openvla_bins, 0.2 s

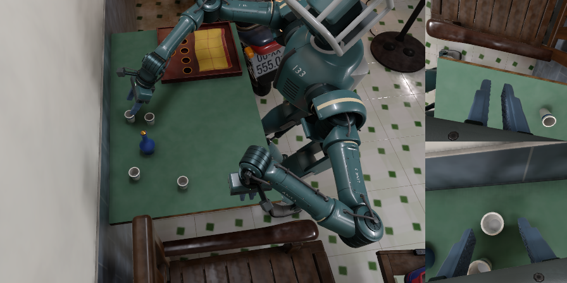R -297 -136 1222, -50 56 66, -30 -83 48, 58. L 98 155 953, -1 52 85, -99 12 -8, 16. Base. Camera 1067, 1 -51 -86

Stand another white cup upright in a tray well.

126 132 128 128 128 127 133 128 128 128 128 128 128 37 128 128 128
